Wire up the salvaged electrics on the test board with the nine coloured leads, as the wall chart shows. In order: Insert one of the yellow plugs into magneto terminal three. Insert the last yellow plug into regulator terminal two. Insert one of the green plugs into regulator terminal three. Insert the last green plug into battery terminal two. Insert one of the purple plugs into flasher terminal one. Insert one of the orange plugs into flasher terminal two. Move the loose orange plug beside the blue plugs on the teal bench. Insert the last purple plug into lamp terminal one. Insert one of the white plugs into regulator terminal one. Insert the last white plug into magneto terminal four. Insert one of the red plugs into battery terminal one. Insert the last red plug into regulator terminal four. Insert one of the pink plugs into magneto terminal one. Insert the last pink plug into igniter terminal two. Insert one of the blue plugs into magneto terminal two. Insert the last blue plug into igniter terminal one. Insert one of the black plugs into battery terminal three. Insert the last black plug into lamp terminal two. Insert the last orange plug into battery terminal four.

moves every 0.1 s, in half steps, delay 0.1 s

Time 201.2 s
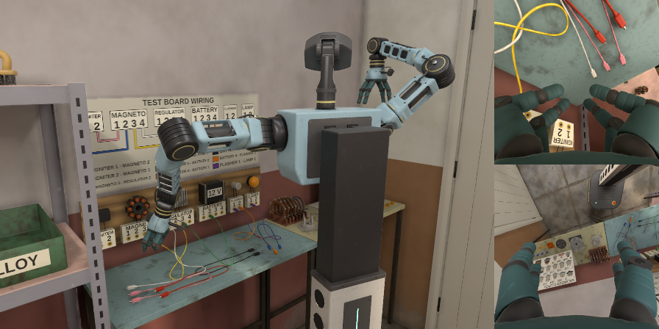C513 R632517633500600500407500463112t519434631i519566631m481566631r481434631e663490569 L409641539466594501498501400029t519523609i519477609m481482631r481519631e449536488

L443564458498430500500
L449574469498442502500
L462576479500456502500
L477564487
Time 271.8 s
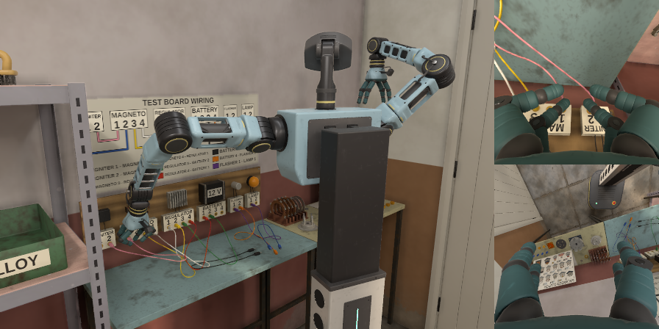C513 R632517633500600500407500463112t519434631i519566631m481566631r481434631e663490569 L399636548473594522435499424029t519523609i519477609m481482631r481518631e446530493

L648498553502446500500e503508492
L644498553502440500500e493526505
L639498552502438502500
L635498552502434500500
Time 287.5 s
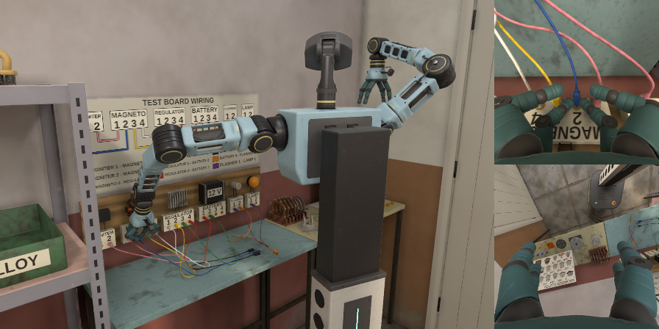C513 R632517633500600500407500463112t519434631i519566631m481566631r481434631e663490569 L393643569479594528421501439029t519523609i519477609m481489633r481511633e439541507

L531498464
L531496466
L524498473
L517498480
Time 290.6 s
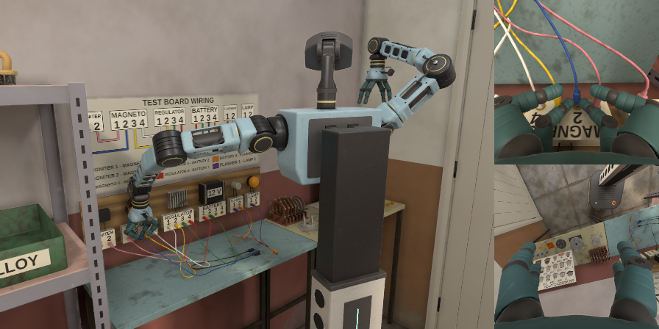C513 R632517633500600500407500463112t519434631i519566631m481566631r481434631e663490569 L393641569489598514421500439029t519523609i519477609m481489633r481511633e438546511

hold
L498498500
L496498503
L495498505
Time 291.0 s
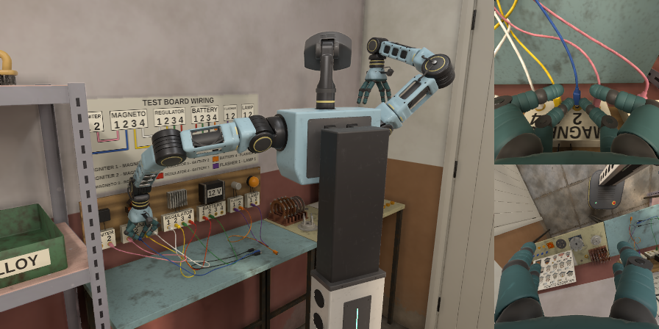C513 R632517633500600500407500463112t519434631i519566631m481566631r481434631e663490569 L393641568490598514421500439029t519523609i519477609m481489633r481511633e438545511

L495500505
L495502505
L495502505
hold
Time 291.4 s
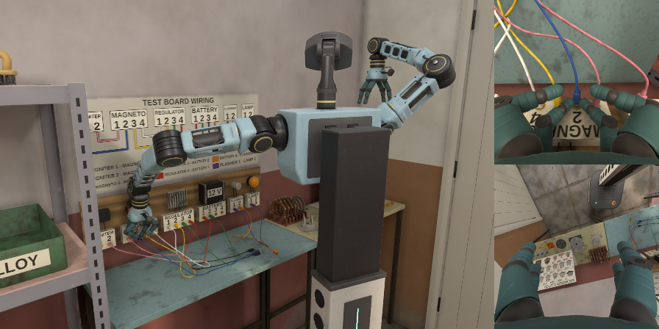C513 R632517633500600500407500463112t519434631i519566631m481566631r481434631e663490569 L393641569490598514421500439029t519523609i519477609m481489633r481511633e438546511

hold
L500500500
L505500495
hold
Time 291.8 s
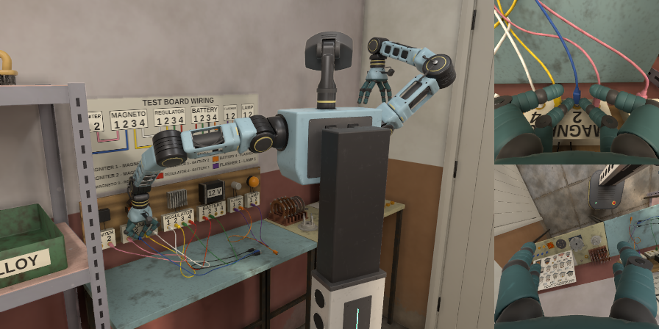C513 R632517633500600500407500463112t519434631i519566631m481566631r481434631e663490569 L393641569489598514421500439029t519523609i519477609m481490632r481510632e438545511

L503500494
L500498498
L498496502
L498496504
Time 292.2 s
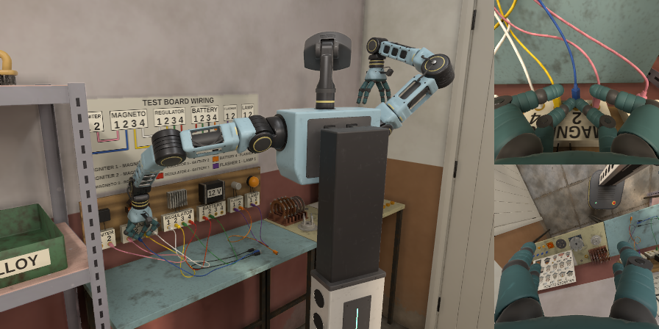C513 R632517633500600500407500463112t519434631i519566631m481566631r481434631e663490569 L393641569489598514421500439029t519523609i519477609m481492632r481505630e438545511

L495498505
hold
hold
hold
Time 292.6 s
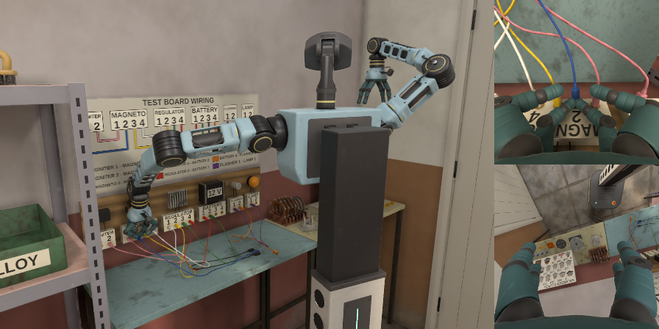C513 R632517633500600500407500463112t519434631i519566631m481566631r481434631e663490569 L392641569490598514421500439029t519523609i519477609m481492632r481505630e438546511

hold
hold
L498500502
hold
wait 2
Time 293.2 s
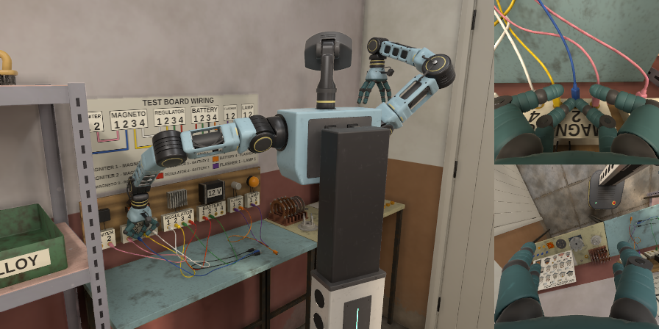C513 R632517633500600500407500463112t519434631i519566631m481566631r481434631e663490569 L392641569490598514421500439029t519523609i519477609m481492632r481505630e438546511

hold
Lm500496500r500505501
Lm500491499r500510500
Lm500492499r500509499
Lm500491499r500510500
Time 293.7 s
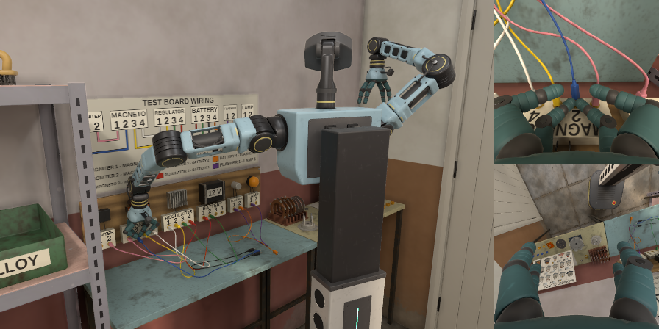C513 R632517633500600500407500463112t519434631i519566631m481566631r481434631e663490569 L392641569489598514421500439029t519523609i519477609m481490632r481507631e438546511

L502498500m500495500r500508501
Lr500505501
Lm500499500
hold
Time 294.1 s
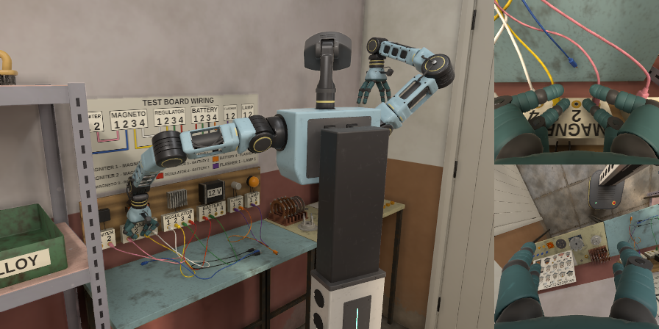C513 R632517633500600500407500463112t519434631i519566631m481566631r481434631e663490569 L392641570490598514421500439029t519523609i519477609m481482631r481517631e438546512

hold
L507488491
L514478482
L532464468
L554462456500494500500
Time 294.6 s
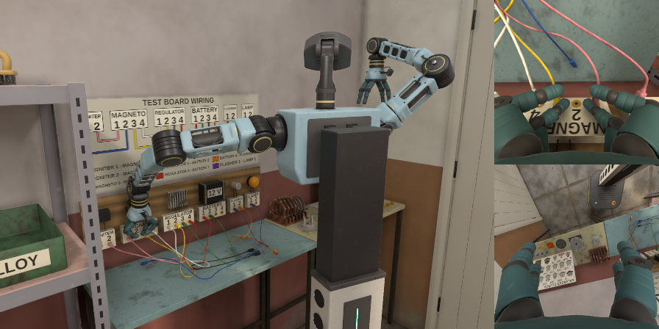C513 R631517633500600500407500463112t519434631i519566631m481566631r481434631e663490569 L393640568489598514421500439029t519523609i519477609m481482631r481518631e439543509

L581486454500482500500
L602518461502466502500
L615546470504454502500
L616560477504450502500
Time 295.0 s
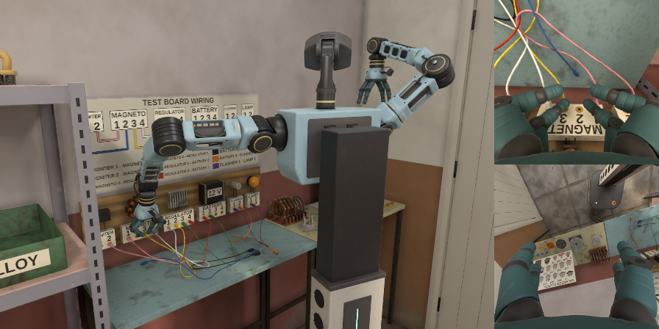C513 R632517633500600500407500463112t519434631i519566631m481566631r481434631e663490569 L405638562486598513428499430029t519523609i519477609m481482631r481518631e440534504

L607560481504456501500
L593556484504466501500
L572544487504478501500
L550530490
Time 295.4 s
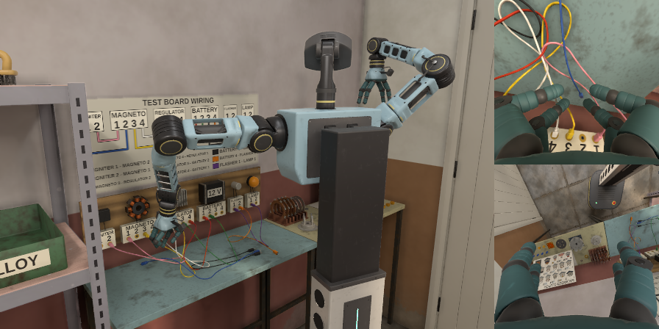C513 R632517633500600500407500463112t519434631i519566631m481566631r481434631e663490569 L421648559482598511446500416029t519523609i519477609m481482631r481518631e440536504

L529516494
L515508496
L506504497
hold
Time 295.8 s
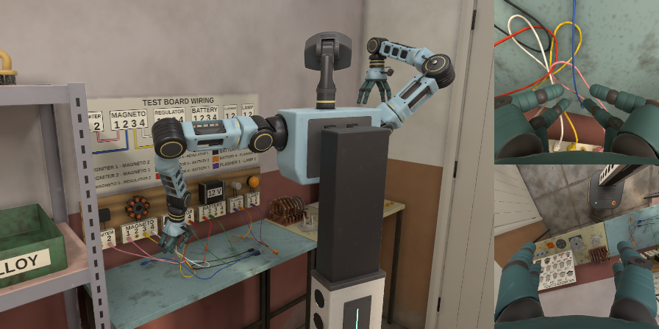C513 R632517633500600500407500463112t519434631i519566631m481566631r481434631e663490569 L425651558482598511449500414029t519523609i519477609m481482631r481518631e440537504

hold
hold
L504504501498502498500
L506510501497506496500
L508518501493514491500
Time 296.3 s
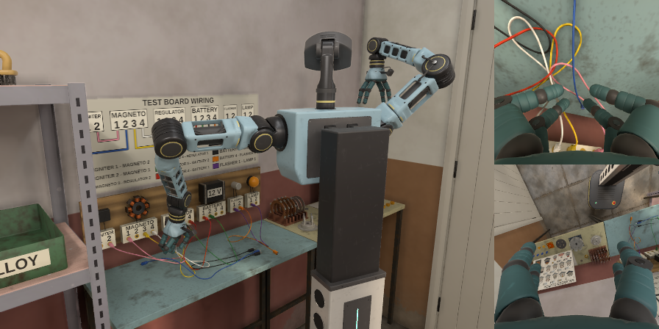C513 R632517633500600500407500463112t519434631i519566631m481566631r481434631e663490569 L426651558482598511449500414029t519523609i519477609m481482631r481518631e440537504

L508526499490522487500
L510534499488526482500
L510542501488526482500
L508544501492518487500
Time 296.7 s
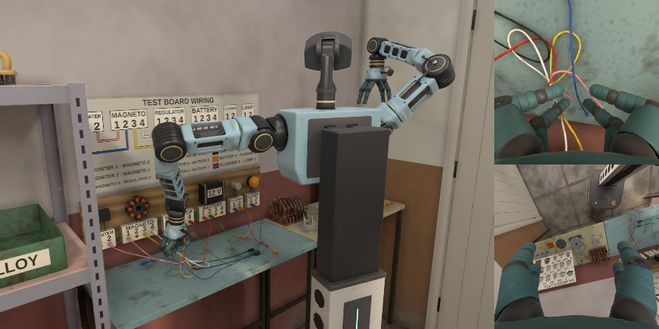C513 R632517633500600500407500463112t519434631i519566631m481566631r481434631e663490569 L427655558489599508441500419029t519523609i519477609m481482631r481518631e440541506

L506540501495510493500
L502532498
L502522498
hold
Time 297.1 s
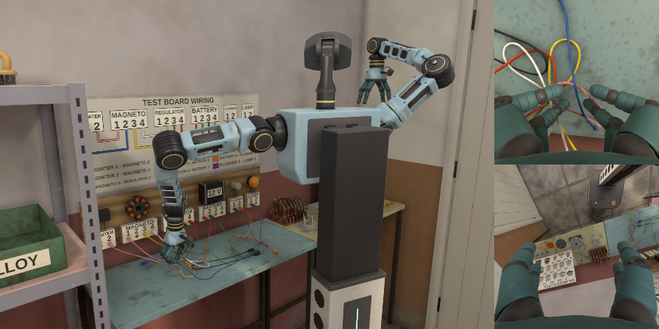C513 R632517633500600500407500463112t519434631i519566631m481566631r481434631e663490569 L428662558495600505434500424029t519523609i519477609m481482631r481518631e439547508

L502506500
hold
hold
L500500498
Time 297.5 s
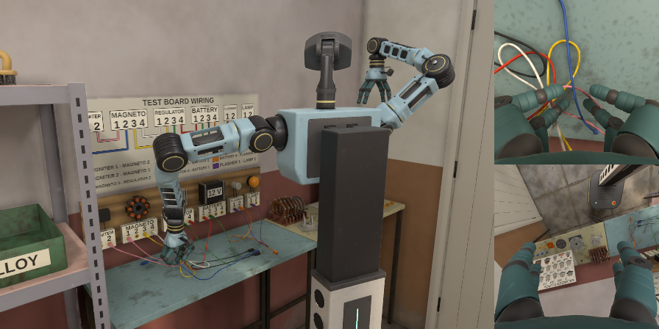C513 R632517633500600500407500463112t519434631i519566631m481566631r481434631e663490569 L428663558495600504434500425029t519523609i519477609m481482631r481518631e439548509

hold
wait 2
Lm500507500r500492500
Lm500517494r500483494
Lm500517494r500483494
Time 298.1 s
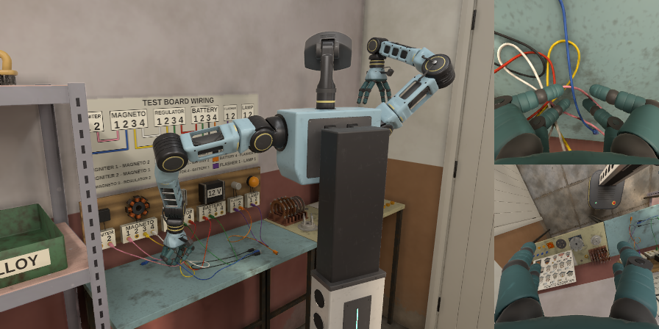C513 R632517633500600500407500463112t519434631i519566631m481566631r481434631e663490569 L428663558495600504434500425029t519523609i519477609m481487630r481512630e439548509

Lm500515494r500486494
hold
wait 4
L500492500
L500484500
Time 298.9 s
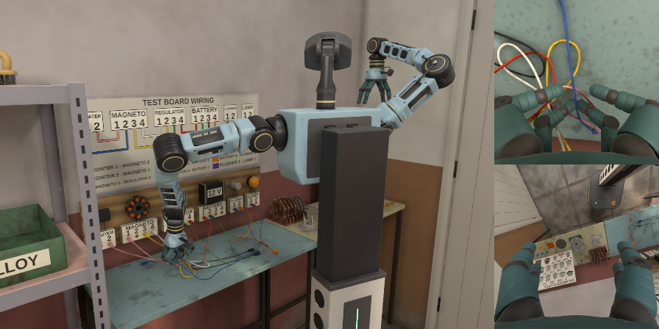C513 R632517633500600500407500463112t519434631i519566631m481566631r481434631e663490569 L428663558495600504434500424029t519523609i519477609m481494628r481506628e439548509

L498470500
L496458499
L492444499
L488436500500498500500
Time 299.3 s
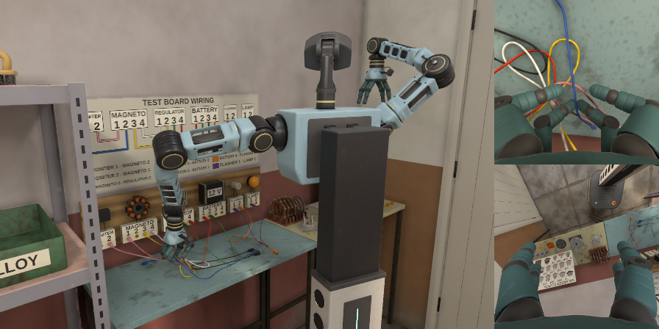C513 R632517633500600500407500463112t519434631i519566631m481566631r481434631e663490569 L427659558495600504434500424029t519523609i519477609m481494628r481506628e439544507

L484432500500494500500
L482432502502488502500
L477432503502482502500
L473434505503478504500
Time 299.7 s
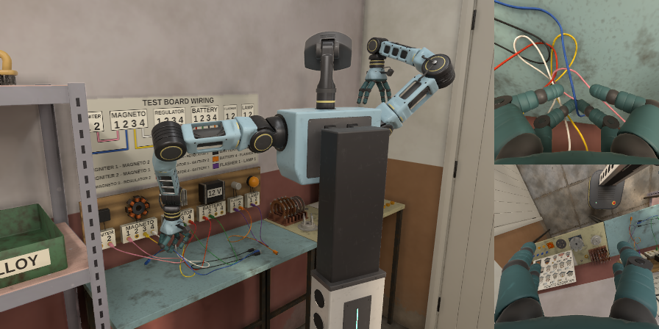C513 R632517633500600500407500463112t519434631i519566631m481566631r481434631e663490569 L425650558494600505436500423029t519523609i519477609m481494628r481506628e440538505

L473434507503474504500e508470483
L473434507503472504500
L475434505503470504500
L477432505503470504500
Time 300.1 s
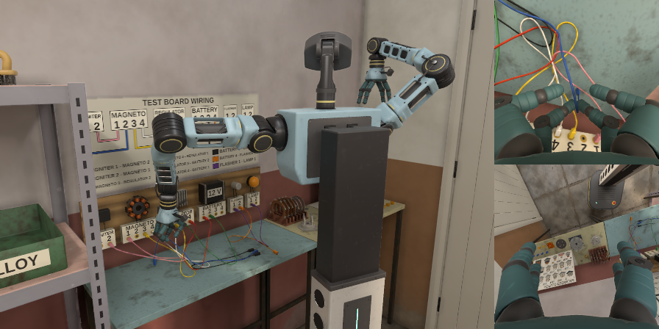C513 R632517633500600500407500463112t519434631i519566631m481566631r481434631e663490569 L421639559491599505447500415029t519523609i519477609m481494628r481506628e441532502

L481430504501472504500
L485428504501472504500
L490430503501476504500
L494432503501480504500
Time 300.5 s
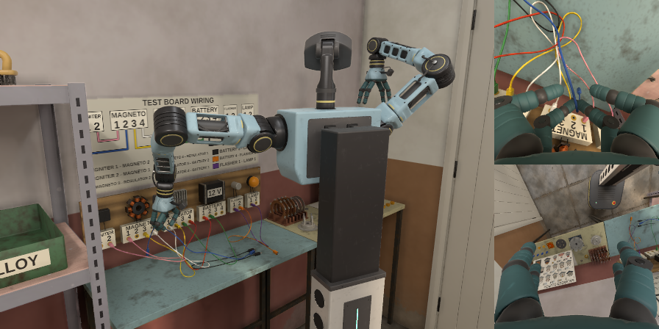C513 R632517633500600500407500463112t519434631i519566631m481566631r481434631e663490569 L417627560488599505463500407029t519523609i519477609m481494628r481506628e443526499

L496438501502486502500
L498448500500490502500
L500460500
L500472498
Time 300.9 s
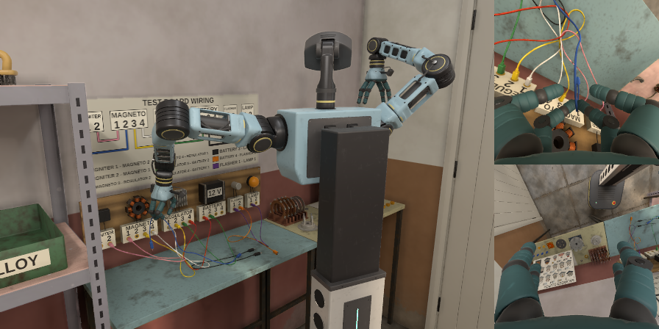C513 R632517633500600500407500463112t519434631i519566631m481566631r481434631e663490569 L416618561486599505470500404029t519523609i519477609m481494628r481506628e445523497

hold
L500492498
hold
hold
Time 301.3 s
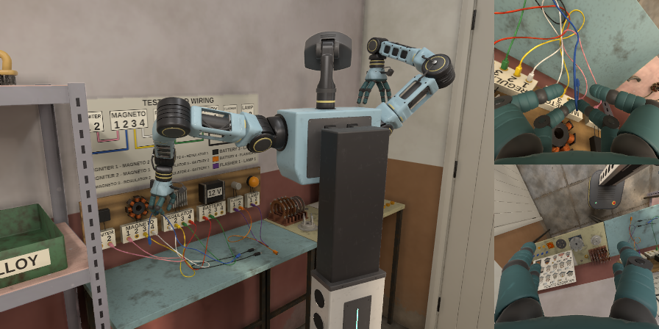C513 R632517633500600500407500463112t519434631i519566631m481566631r481434631e663490569 L416615561486599504471500404029t519523609i519477609m481494628r481506628e446522496

hold
hold
hold
hold
